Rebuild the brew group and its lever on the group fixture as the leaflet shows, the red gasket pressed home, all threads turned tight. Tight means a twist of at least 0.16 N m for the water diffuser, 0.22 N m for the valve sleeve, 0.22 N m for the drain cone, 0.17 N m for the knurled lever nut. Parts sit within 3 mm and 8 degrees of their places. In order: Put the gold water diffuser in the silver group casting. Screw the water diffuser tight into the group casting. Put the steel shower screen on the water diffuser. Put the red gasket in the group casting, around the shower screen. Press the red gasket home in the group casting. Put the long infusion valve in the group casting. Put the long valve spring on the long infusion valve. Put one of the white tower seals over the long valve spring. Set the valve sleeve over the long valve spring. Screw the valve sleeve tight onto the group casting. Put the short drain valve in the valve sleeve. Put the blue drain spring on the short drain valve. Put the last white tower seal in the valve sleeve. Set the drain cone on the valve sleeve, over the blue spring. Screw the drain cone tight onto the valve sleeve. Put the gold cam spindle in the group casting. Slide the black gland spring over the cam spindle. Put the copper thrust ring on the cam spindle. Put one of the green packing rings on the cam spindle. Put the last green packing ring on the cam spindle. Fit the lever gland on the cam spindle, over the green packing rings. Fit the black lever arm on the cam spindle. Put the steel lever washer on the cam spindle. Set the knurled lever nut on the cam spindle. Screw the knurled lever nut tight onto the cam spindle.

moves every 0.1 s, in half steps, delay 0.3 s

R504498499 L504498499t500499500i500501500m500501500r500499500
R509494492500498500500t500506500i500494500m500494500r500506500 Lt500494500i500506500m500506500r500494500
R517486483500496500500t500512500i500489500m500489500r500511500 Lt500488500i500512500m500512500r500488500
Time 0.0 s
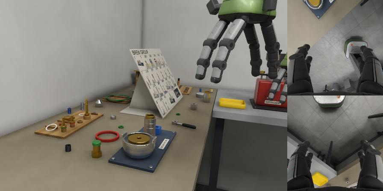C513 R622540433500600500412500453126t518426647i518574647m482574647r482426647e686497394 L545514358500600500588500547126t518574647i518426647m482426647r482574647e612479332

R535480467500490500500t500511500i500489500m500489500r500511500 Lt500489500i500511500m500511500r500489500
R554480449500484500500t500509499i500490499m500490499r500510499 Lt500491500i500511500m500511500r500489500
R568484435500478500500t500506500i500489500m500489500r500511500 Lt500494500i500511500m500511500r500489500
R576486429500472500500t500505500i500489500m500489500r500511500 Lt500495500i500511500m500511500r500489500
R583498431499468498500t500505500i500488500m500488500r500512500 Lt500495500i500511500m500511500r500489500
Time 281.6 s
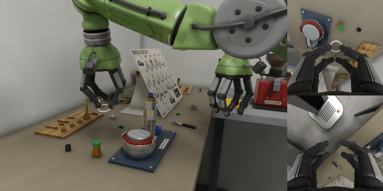C513 R561544404500600500409500459031t518477646i518524647m482524647r482476647e632503423 L479537397507595529401504512018t518518647i518484647m482491644r482508644e542494345

L588474548466500508500
L578492544474500507500
L563512535484502503500
L535526518
L514532505498500500500
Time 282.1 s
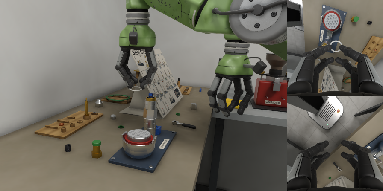C513 R561544404500600500409500459031t518477646i518524647m482524647r482476647e632503423 L500527408501600508401501512018t518518647i518484647m482491644r482508644e552488353

L502522498
hold
hold
L502498498
hold
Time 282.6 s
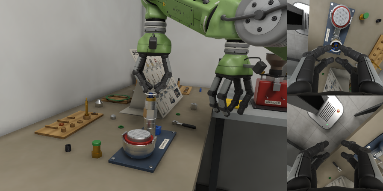C513 R561544404500600500409500459031t518477646i518524647m482524647r482476647e632503423 L508533413500600500401500512018t518518647i518484647m482491644r482508644e556490355

hold
hold
hold
hold
L502498496
hold
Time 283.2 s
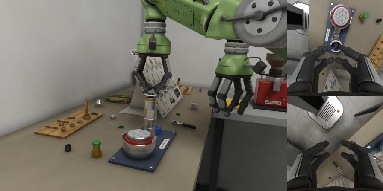C513 R561544404500600500409500459031t518477646i518524647m482524647r482476647e632503423 L508533413500600500401500512018t518518647i518484647m482491644r482508644e556490355

hold
hold
L500506498
L502510498
L502510498
L502508498
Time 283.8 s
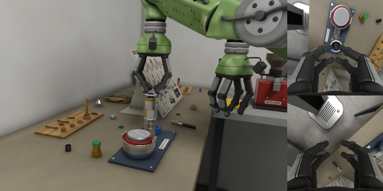C513 R561544404500600500409500459031t518477646i518524647m482524647r482476647e632503423 L508533412500600500401500512018t518518647i518484647m482491644r482508644e556490355

L502508498
L502508498
hold
hold
hold
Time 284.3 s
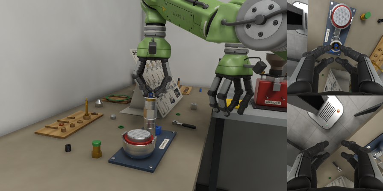C513 R561544404500600500409500459031t518477646i518524647m482524647r482476647e632503423 L508535412500600500401500512018t518518647i518484647m482491644r482508644e556492355

Lt500502499i500498499m500496501r500504501
hold
hold
Lt500504500i500497500m500496501r500504501
Lt500505501i500496501
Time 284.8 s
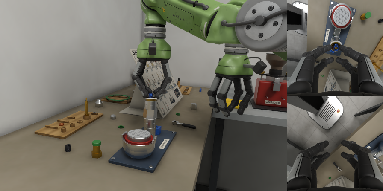C513 R561544404500600500409500459031t518477646i518524647m482524647r482476647e632503423 L508536412500600500401500512019t519518646i518483646m482489644r482510644e556492355

Lt500505501m500496501r500504501
Lt500504501i500497501m500497501r500503501
Li500498500m500497501r500503501
Li500498500m500497501r500503501
Lm500497500r500503500
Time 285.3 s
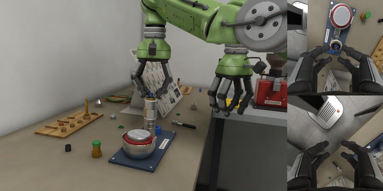C513 R561544404500600500409500459031t518477646i518524647m482524647r482476647e632503423 L508536412500600500401500512029t519524647i518479647m482484646r482515645e556492355

Li500498500
Li500498500m500498500r500502500
L502498498m500497500r500503500
L502488498i500498500
L502476498m500497500r500503500
L502470498m500497501r500503501
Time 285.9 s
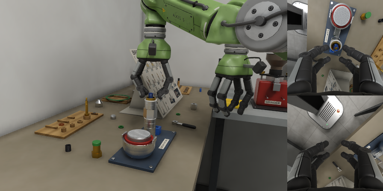C513 R561544404500600500409500459031t518477646i518524647m482524647r482476647e632503423 L508536412500600500401500512034t519526647i518475647m482480646r482519646e556492355

L502472498m500497501r500503501
Lm500497500r500503500
L500492498
Lr500502500
hold
